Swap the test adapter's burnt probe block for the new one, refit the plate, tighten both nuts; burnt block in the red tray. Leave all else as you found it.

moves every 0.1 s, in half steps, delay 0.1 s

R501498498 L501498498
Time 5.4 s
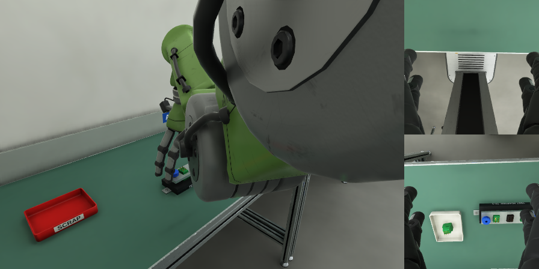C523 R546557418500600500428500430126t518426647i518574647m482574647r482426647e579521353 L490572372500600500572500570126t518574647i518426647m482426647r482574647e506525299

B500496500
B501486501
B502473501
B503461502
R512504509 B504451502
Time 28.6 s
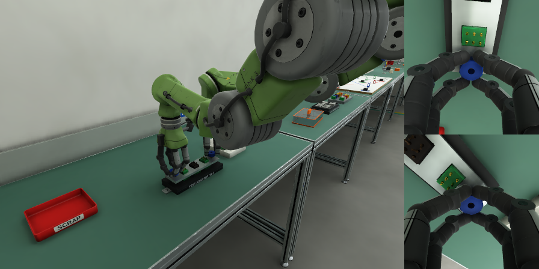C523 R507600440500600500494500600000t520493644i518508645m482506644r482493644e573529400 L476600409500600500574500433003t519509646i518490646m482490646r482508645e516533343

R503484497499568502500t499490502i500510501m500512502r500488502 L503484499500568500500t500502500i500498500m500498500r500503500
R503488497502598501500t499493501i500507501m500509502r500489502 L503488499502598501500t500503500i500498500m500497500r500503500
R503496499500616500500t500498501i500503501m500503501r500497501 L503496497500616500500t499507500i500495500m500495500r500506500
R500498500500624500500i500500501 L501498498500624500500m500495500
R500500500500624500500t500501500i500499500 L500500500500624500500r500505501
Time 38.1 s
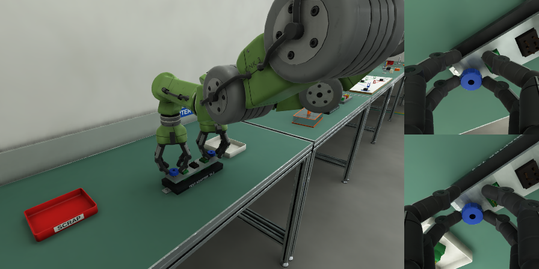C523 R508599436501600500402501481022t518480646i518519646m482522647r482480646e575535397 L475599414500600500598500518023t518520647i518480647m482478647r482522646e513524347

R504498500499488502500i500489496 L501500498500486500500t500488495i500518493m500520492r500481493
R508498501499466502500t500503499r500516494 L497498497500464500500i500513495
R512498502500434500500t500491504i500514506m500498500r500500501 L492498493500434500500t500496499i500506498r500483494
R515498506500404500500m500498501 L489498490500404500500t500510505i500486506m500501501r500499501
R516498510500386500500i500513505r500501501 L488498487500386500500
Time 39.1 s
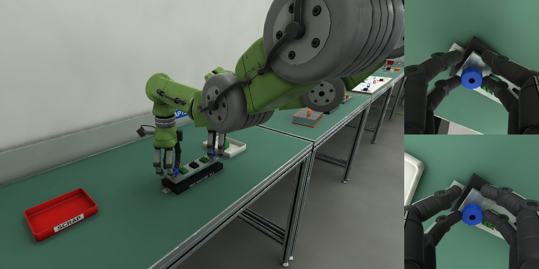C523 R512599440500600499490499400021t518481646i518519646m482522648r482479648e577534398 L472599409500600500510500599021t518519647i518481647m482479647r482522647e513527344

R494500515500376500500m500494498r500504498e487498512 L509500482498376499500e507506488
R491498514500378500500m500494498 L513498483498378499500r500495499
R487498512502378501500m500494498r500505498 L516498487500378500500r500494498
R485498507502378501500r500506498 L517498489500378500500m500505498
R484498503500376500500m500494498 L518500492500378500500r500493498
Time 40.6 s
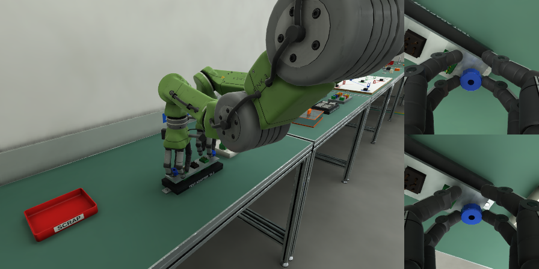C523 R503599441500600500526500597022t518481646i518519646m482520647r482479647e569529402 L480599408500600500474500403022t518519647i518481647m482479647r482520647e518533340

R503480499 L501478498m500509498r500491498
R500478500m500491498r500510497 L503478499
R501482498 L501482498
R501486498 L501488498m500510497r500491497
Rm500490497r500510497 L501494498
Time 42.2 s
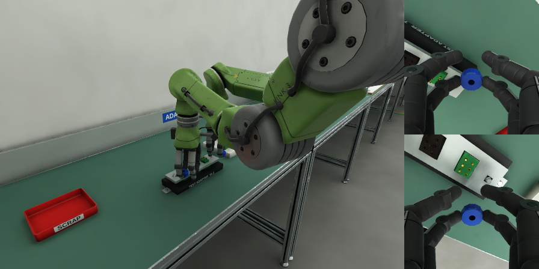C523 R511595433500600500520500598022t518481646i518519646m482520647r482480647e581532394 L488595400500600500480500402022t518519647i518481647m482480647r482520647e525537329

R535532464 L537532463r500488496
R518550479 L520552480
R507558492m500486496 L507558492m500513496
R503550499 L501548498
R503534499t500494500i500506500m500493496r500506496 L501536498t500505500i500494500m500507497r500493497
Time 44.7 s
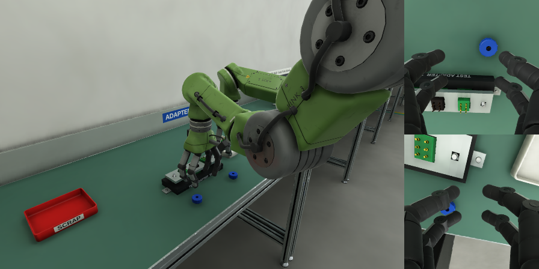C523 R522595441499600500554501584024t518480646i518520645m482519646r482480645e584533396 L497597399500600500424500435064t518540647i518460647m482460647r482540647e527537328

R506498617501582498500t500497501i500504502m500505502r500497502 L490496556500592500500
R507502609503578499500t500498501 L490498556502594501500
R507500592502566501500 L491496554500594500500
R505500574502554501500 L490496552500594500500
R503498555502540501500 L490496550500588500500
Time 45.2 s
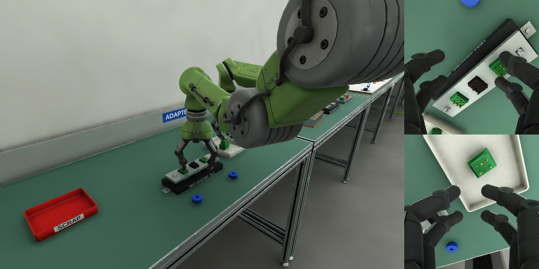C523 R523595470500600499595500531025t518479646i518520646m482520647r482480646e575527413 L494596414500600499401500512064t518540647i518460647m482460647r482540647e522531342

R503498533502526501500 L490496543502580501500
R503498516502514501500 L493496536502564501500
R500498504 L496498522502542501500
L498498510500524500500
hold
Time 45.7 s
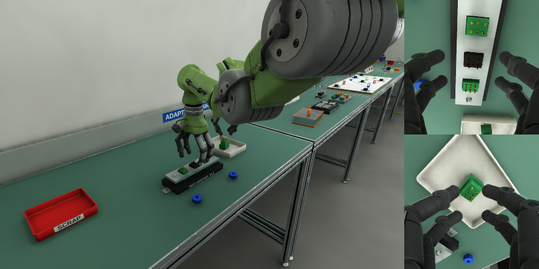C523 R523595479500600500600500510026t518479647i518521647m482521647r482479646e573524419 L492595424499600500427500568064t518540647i518460647m482460647r482540647e519526352

hold
hold
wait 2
R500498496 L501498498
hold
hold
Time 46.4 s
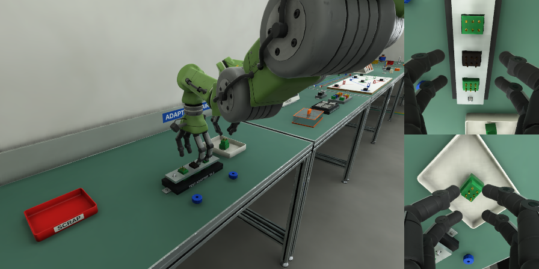C523 R523595479500600500599500510026t518479647i518521647m482521647r482479646e573524419 L492595425499600499430500571064t518540647i518460647m482460647r482540647e519526353

hold
L501506498
L499514497503500499500
L499524497
L500532496
L501532496
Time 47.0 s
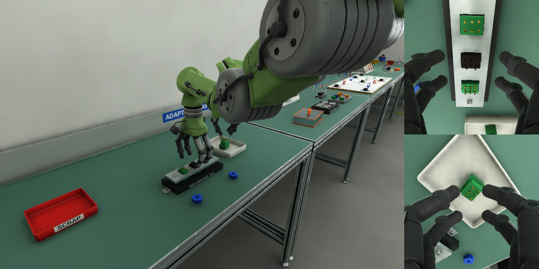C523 R523595479500600500599500510026t518479647i518521647m482521647r482479646e573524419 L491598425500600500430500571064t518540647i518460647m482460647r482540647e519526353

L501528496t500497500i500503500m500503500r500497500
L501520498t500495500i500505500m500505500r500495500
L501516498t500495500
L501508498t500495500i500505500m500505500r500495500
Lt500495500i500505500m500505500r500495500
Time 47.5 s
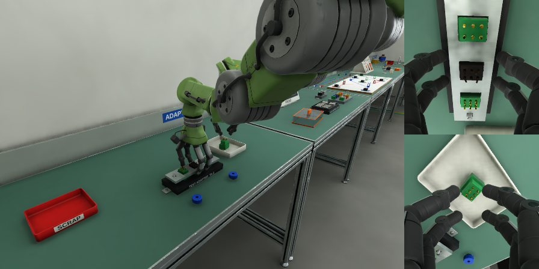C523 R523595479500600500599500510026t518479647i518521647m482521647r482479646e573524419 L491605425500600500430500571057t518536647i518463647m482463647r482536647e518527353

Lt500498500i500503500m500503500r500498500
Lt500493498i500511498m500511498r500490498
Lt500486496i500520495m500520495r500481495
Lt500482495i500526493m500526493r500475493
L501492498i500525493
L501484498
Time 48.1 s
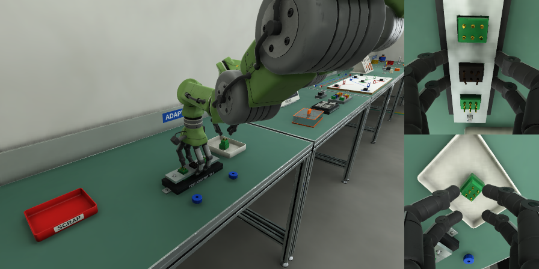C523 R523595479500600500599500510026t518479647i518521647m482521647r482479646e573524419 L491605425500600500430500571048t518532646i518468646m482468646r482532646e518527353

L501474498m500524493
L501464496
L500460496
L501466498
L501478498
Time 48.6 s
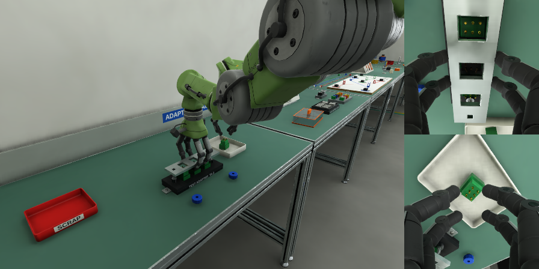C523 R523595479500600500599500510026t518479647i518521647m482521647r482479646e573524419 L492598425500600501430499571048t518532646i518468646m482468646r482532646e519527352

hold
hold
hold
L505498491
L513498481
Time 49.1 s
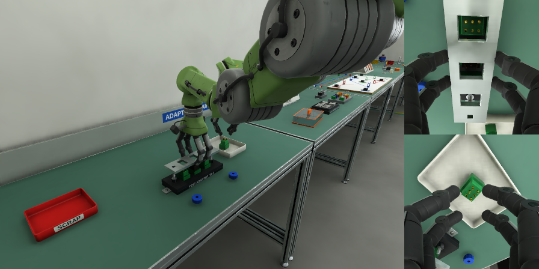C523 R523595479500600500599500510026t518479647i518521647m482521647r482479646e573524419 L492597425500600500430500571048t518532646i518468646m482468646r482532646e519526352

L529498468
L542496456
L554498441
L560500435498500499500
L556504440
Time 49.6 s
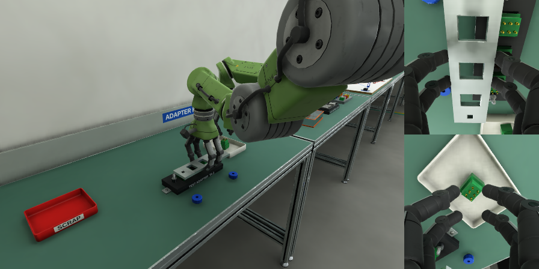C523 R523595479500600500599500510026t518479647i518521647m482521647r482479646e573524419 L501596415500600501430499571048t518532646i518468646m482468646r482532646e524531342

L545512453
L529528468
L515544482
L507546492
R501500498 L501542496t500487497i500519495m500518495r500482495
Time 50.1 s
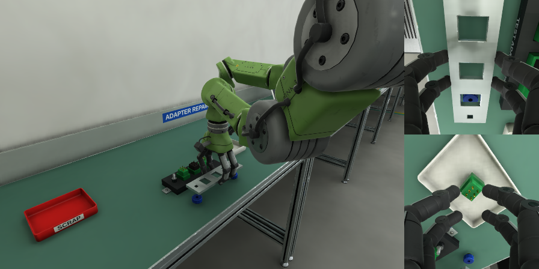C523 R523595479500600500599500510026t518479647i518521647m482521647r482479646e572524419 L510603406500600500430500571048t518532646i518468646m482468646r482532646e529535332

L501530498t500496499i500506499m500506499r500494499
L501518498t500501500i500499500m500499500r500501500
L501508498t500501500i500499500m500499500r500501500
Lt500502500i500498500m500498500r500502500
L501502498t500502500i500498500m500498500r500502500
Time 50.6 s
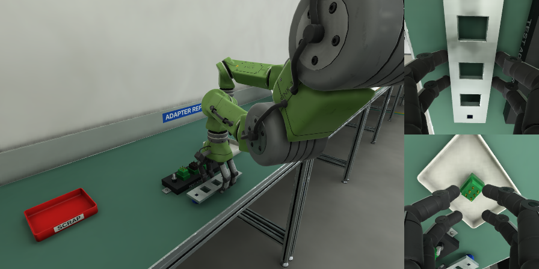C523 R523595479500600500599500510026t518479647i518521647m482521647r482479646e572524419 L510609406500600500430500571052t518534646i518466647m482465646r482534646e529536332

Lt500506500i500494500m500495500r500506500
Lm500495500
hold
hold
hold
L500490496
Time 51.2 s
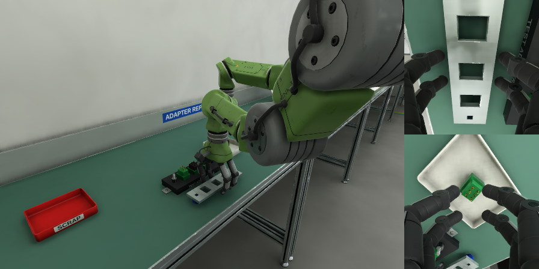C523 R523595479500600500599500510026t518479647i518521647m482521647r482479646e572524419 L510610406500600500430500571064t518540646i518460647m482460646r482540646e529536332

L499476497t500497500i500503500m500503500r500497500
L493456506t500492500i500508500m500508500r500492500
L486440516t500488500i500512500m500512500r500488500
L474440525500492500500t500488500i500512500m500512500r500488500
L465450536500480500500t500488500i500512500m500512500r500488500
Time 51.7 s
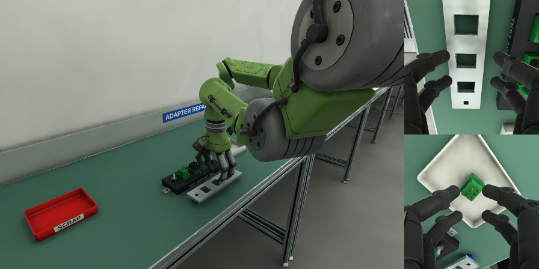C523 R523595479500600500599500510026t518479647i518521647m482521647r482479646e572524419 L508600408500600500429500571047t518531646i518468647m482468646r482532646e528535333

L452470549500462500500t500496500i500505500m500504500r500496500
L445484557500448500500t500495499i500508498m500508498r500493499
L447494553500446500500t500498500i500502500m500502500r500499500
L454496545500452500500t500496500i500505500m500504500r500496500
L467496531500466500500t500498500i500503500m500502500r500497500
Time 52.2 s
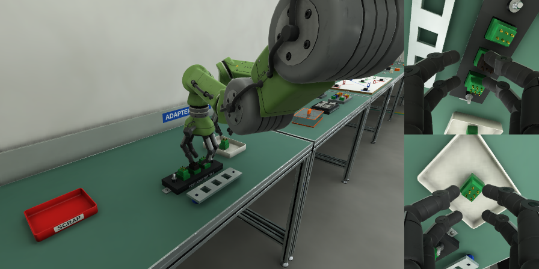C523 R523595479500600500599500510026t518479647i518521647m482521647r482479646e572524419 L495595421501600499408501540027t518521646i518478646m482478646r482522646e522529347

L480496518502480501500t500492497i500513496m500513496r500486496
L493498506502490501500t500501500i500501500m500500501r500500501
Lt500495499i500508498m500507498r500493498
L501498498t500503502i500495502m500495502r500505502
hold
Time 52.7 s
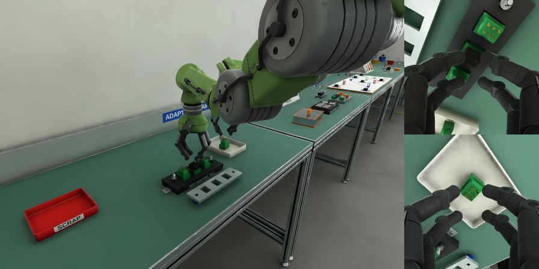C523 R523595479500600500599500510026t518479647i518521647m482521647r482479646e573524419 L491595425501600500404501527015t518517645i518486645m482485645r482515645e519527353

hold
R501506498 L501506496m500498501
R501516496 L501514496
R501526496501500498500 L501520496499500502500
R501530496 L501522498
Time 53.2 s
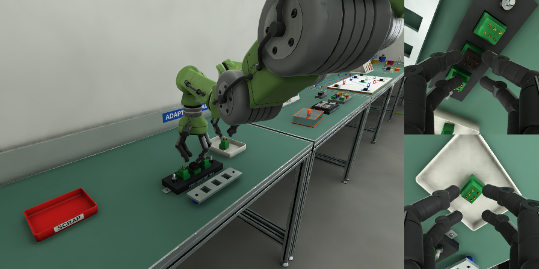C523 R523597479500600500599500510026t518479647i518521647m482521647r482479646e572524419 L492597425501600500404501527022t518519647i518481646m482481647r482519646e519527353

R499528497 L501524498
R501528496t500503500i500497500m500497500r500503500 L500524500t500497500i500502500m500503500r500498500
R501524498t500505500i500495500m500495500r500505500 L501520498t500495500i500504500m500505500r500496500
R501518498t500505500i500495500m500495500 L501516498
R501508498t500505500i500495500m500494500r500505500 L501508498t500495500i500504500m500505500r500496500
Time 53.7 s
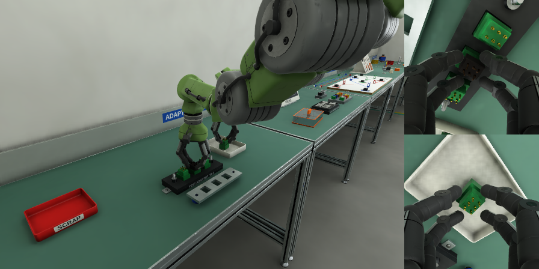C523 R523604478501600500599499510021t518481647i518519647m482519647r482481647e571524420 L491603425500600499404500527018t518517647i518482646m482483647r482518646e518527354

Rt500505500i500495500m500494500r500505500 Lt500495500i500504500m500505500r500496500
Rt500505500i500495500m500494500r500505500 Li500504500m500505500r500496500
Rt500502500i500498500m500498500r500502500 Li500504500r500496500
Rt500504499i500494498m500494498r500506498 Lt500498499i500503499m500503499r500497499
Rt500502500i500498500m500498500r500502500 Lt500495497i500508496m500507496r500492496
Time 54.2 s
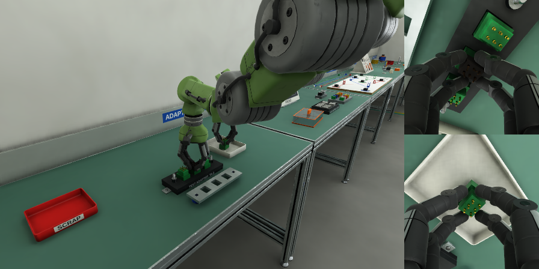C523 R523606479500600500599500510007t518489647i518512647m482511647r482488647e571524421 L492604425500600500404500527008t518510647i518486647m482489647r482513647e518527354

Rt500503499i500494498m500494498r500505498 L499500497t500491496i500514494m500513494r500487494
Rt500506497i500490496m500490496r500510496 L497498497t500492496i500516493m500513494r500485493
Rt500509495i500485493m500485493r500515493 Lm500508496
Rt500508496i500488494m500488494r500513494 Li500516493m500505498
Lm500504498
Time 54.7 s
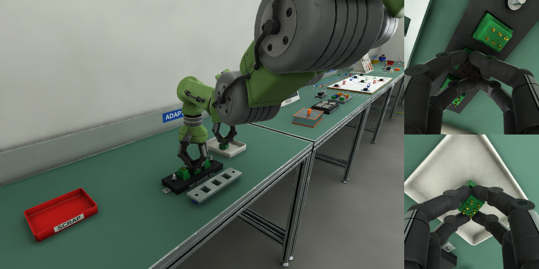C523 R523606479500600500599500510000t519492645i518508645m482506645r482491645e571524421 L491604425500600500404500527000t519504643i518488646m482499642r482511645e518528354

Rt500507497i500488494m500489494r500513494 Lt500497499
R501492496t500504498i500492497m500493497r500509496 L499492497
R501484496 L501482498
R500468496 L501466496
R496452492500496500500 L501448496
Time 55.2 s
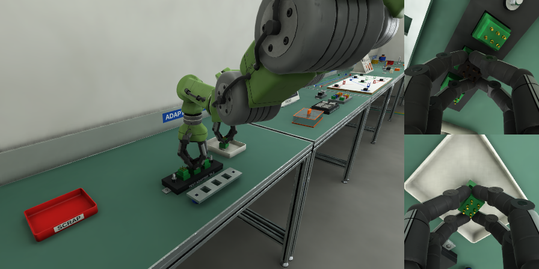C523 R523604479500600500600500510000t519492645i518508645m482507645r482491645e571525420 L491603425500600500404500526000t519504644i518488646m482498642r482511645e518527353

R489444479500486500500 L498440495
R478452460500474500500 L492442493i500513494
R466460441500460500500t500506498i500489495m500490496r500511495 L476456483500498500500
R452464421498446499500t500507497i500488494m500489495r500513494 L455476473501496503500
R443470407498434499500t499508497i500487494m500488494r500514494 L432492458501494503500
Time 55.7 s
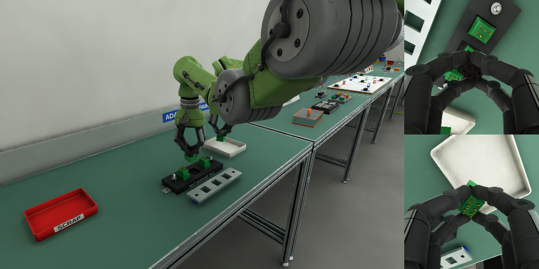C523 R518592470500600500595500532000t519492645i518508645m482506645r482491645e572525415 L488589423499600500403499526000t519505644i518489645m482498643r482510645e518526351

R438480396500428500500r500513494 L412496449501492503500
R437488392500424500500t499507497i500488495m500489495 L400498442501490503500t499496498
R437496392498424499500t500506497i500489495m500490495r500511495 L395500438501488503500
R440498397498426499500t500505497i500490495m500492496r500510495 L393498437501488503500
R443500405498432499500t500504498i500491496m500493497r500509496 L392498439502488505500
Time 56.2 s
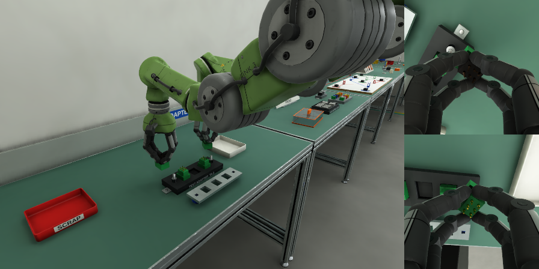C523 R502589443501600500556499583000t519493645i518508645m482506645r482491645e568526404 L464589409498600502402497518000t519505644i518489645m482498643r482510645e511527346

R451502418499442502500 L392498439502488505500
R461506432499452502500t500507497i500489495m500490495r500512494 L393500437502488505500
R475518452497466501500i500488495m500489495r500513494 L393502437502490505500
R486534474497482501500t500504498i500492497m500493497r500509496 L395510438500490504500
R494542487499492502500t499504498i500491496r500510496 L396514441502488505500
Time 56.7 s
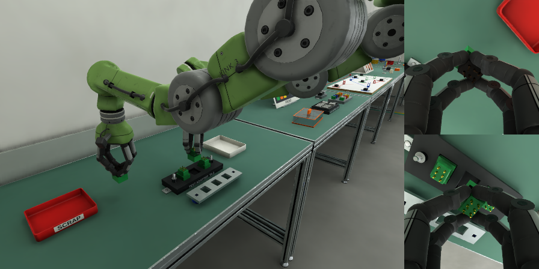C523 R491591426501600500516500599000t519493645i518508645m482506645r482491645e563525397 L436590393494600504400494508000t519505644i518489645m482498643r482510645e500525342

R501536496t499506498i500490495m500491496r500511495 L399518444502488505500
R502520501t499507497i500488494m500489495r500513494 L410520448502490505500
L427518456500492504500
Ri500489495m500490495r500512495 L449514466501494503500
Rt500503498i500494497m500495497r500507497 L467506479501496503500
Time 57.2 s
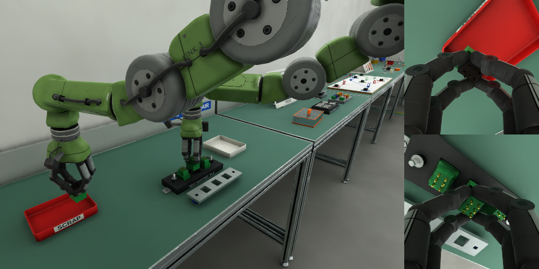C523 R491598425500600500514500599000t518492645i518508645m482506645r482491645e562526397 L412595380492600504400492499000t519505644i518489645m482498643r482510645e485519340

R504498500t500503499m500495498 L483502489
hold
Ri500492496m500493497r500508496
Rt500504498r500509496
Ri500492497
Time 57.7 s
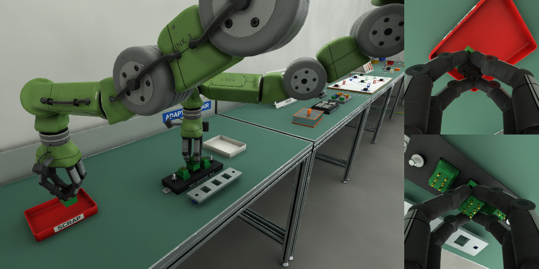C523 R491598425500600500514500599000t519492645i518508645m482507645r482491645e563526397 L408596378491599505400491498000t519505644i518489645m482498643r482510645e481516340

Rr500508497
hold
R506498502 L506496500
Rr500509496
hold
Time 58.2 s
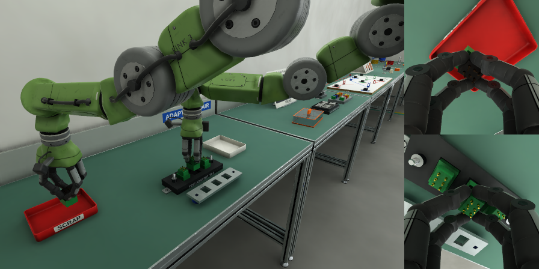C523 R491598425500600500514500599000t519492645i518508645m482507645r482491645e563526397 L409596378491599505400491498000t519505644i518489645m482498643r482510645e481517340

L504496501
hold
L504498500
L504506500
L506516500501500498500
L509528503499500497500
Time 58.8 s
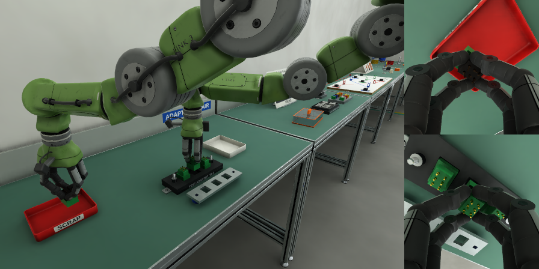C523 R491598425500600500514500599000t519492645i518508645m482507645r482491645e563526397 L409596378491599505400491498000t519505644i518489645m482498643r482510645e481517340

L509536503499500497500i500511495m500503499r500490496
R504506500 L508534503t500499499i500504498m500501499r500496498
R505514498 L504524500t500501500i500499500m500499500r500501500
R505518498 L504512500i500499500m500499500r500501500
R505518498500498500500 L504504500t500502500i500499500m500498500r500502500
